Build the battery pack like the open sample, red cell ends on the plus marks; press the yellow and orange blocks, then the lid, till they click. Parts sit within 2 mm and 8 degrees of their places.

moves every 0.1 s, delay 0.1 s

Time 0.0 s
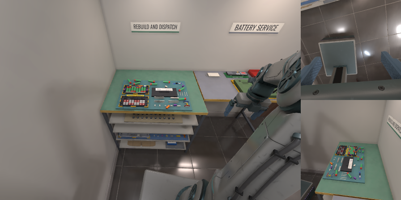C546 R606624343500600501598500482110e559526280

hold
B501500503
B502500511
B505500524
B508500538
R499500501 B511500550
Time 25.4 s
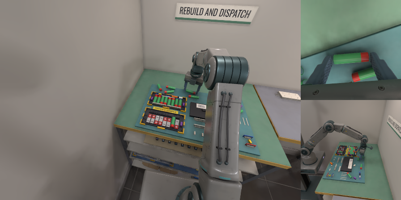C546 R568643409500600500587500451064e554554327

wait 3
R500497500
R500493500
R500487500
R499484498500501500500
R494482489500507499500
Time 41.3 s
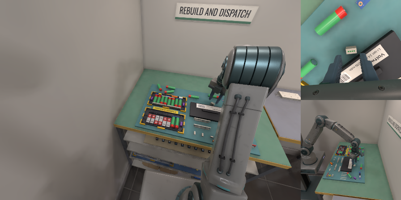C546 R596638382500600500566500425032e557541313

hold
R499500500500500500500
hold
R500501500500500500497
R500504500
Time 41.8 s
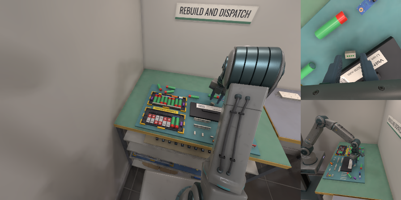C546 R596638382500600500566500425032e557541313

R500509500
R499512501500501500500
R499512501
R499509501
R500505500
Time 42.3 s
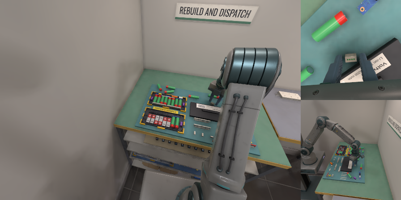C546 R596643382500600500565500424029e557543315

hold
R500501500
R500500500500500500486
hold
hold
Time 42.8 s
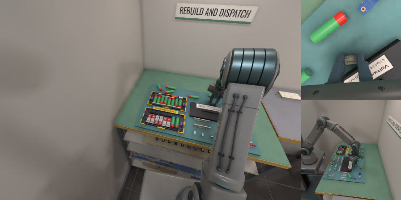C546 R596644382500600500565500424021e557543315

hold
R500497500
R500493500
R500488500
R499485499
R490483496500497500500
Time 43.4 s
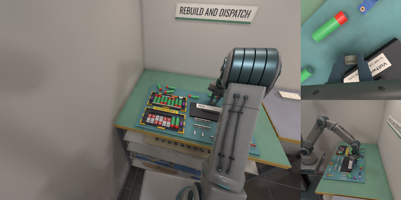C546 R596640382500600500565500424021e557542314

R479482491500493500500
R465485486500489500500
R454489481500486500500
R448494478499485500500
R446496477499484500500
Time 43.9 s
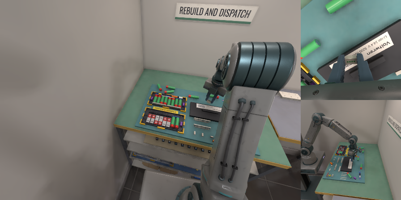C546 R581633376500600501577500436021e550533302

R446499478500484501500
R447500478500484501500
R447502478500484500500
R448504479500484500500
R454507481500486501500
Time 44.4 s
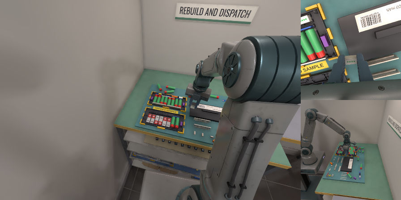C546 R551634363500600501593500463021e543528289

R463508485500489501500
R475508490499493500500
R486507494500496500500
R495505498
R499502499
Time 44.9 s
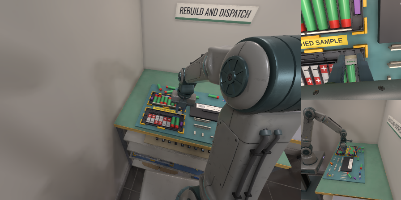C546 R540637358500600500597500474021e541527287

hold
hold
hold
R499502500499500500500
R499504500
R499505500
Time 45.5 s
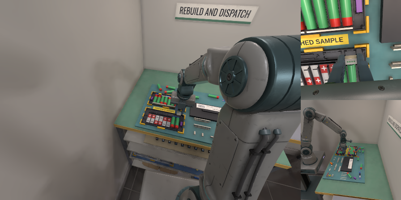C546 R539638359500600500597500474021e541527288

R500505500
R500505500
R500506500
R500506500
R500506500
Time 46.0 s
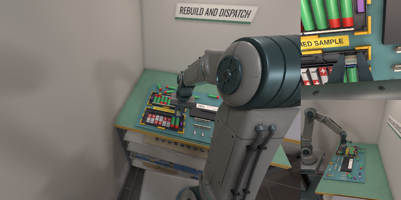C546 R539641359500600500597500474021e540528290

R500505500
R500504500
R500503499
hold
hold
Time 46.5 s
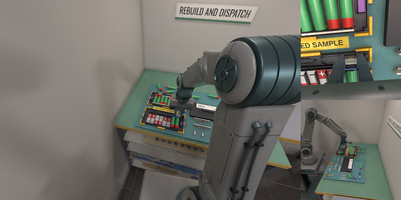C546 R539643359500600500596500474021e540528290

hold
R500500500
R500500500500500500510
R500500500500500500504
R500496500
R501490500
R504485504
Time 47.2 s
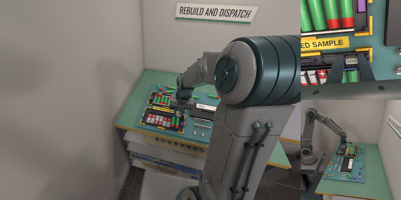C546 R539642358500600500596500474025e540528289

R510483513
R519485524500499500540
R528489534500499500540
R533494540500500500540
R536497543500500500515
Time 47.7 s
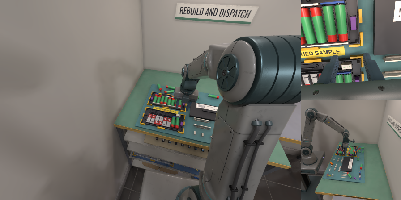C546 R549635371500600500597500474069e543531296

R536500544
R536502544
R532504540
R528505534500499499500
R520507525
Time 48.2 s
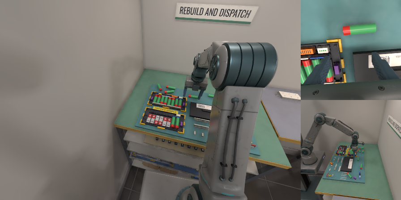C546 R566636392500600499597500475075e549541314

R513508516
R506506508
hold
hold
hold
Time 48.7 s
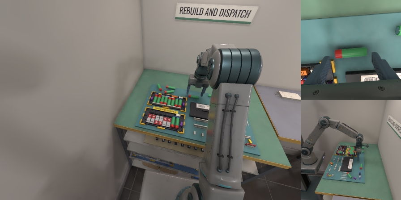C546 R570638396500600499597500475075e551544318

hold
R501504500
R501509501
R501512501
R501511501
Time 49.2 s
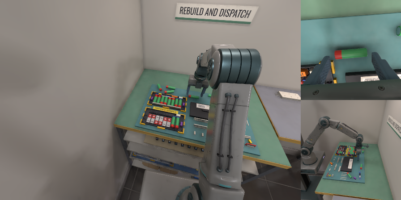C546 R570640397500600500597500475075e551545319

R500507500
R500504500
R500502500
hold
hold
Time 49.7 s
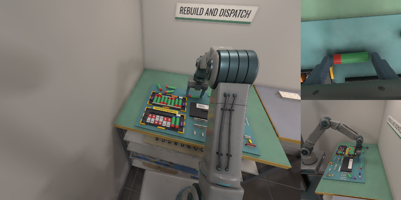C546 R570643397500600500597500475075e551546320

R500499500500500500480
hold
hold
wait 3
R500497500
R500493500
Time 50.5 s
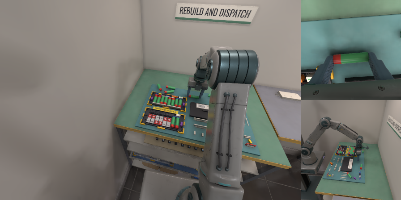C546 R570643397500600500597500475064e551546320

R500488500
R498485498500502500500
R491482491500509500500
R481481482500517499500
R468483470500528499500
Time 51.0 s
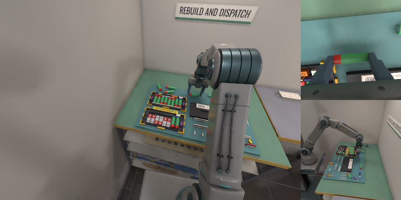C546 R568636394500600500595500468064e548541315

R459488462499537498500
R454492457498541498500
R453496456498542499500
R453498456498543499500
R454500456498543499500
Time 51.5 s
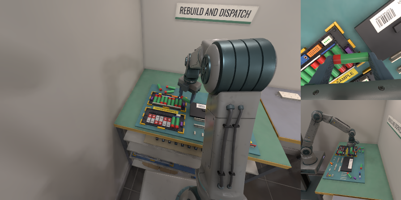C546 R547632375502600497556496417064e537531297

R454502457498542500500
R455504458498541500500
R460506463498537500500
R466507469498531500500
R478508479498522501500
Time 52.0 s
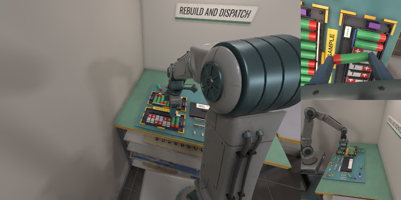C546 R525634354499600493490493401064e533527284

R487507488499513501500
R495505495
hold
hold
hold
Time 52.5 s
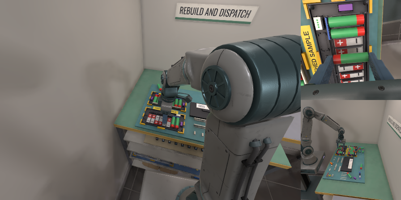C546 R520636350497600492474491404064e532527283

R500501500
R500504500
R499506500
R500506500
R500505500
R500504500
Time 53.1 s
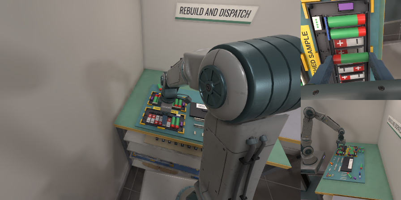C546 R520638350497600492474491404064e532527285

R500504500
R500504500
R500504500
R500502501
R500502501503500499500
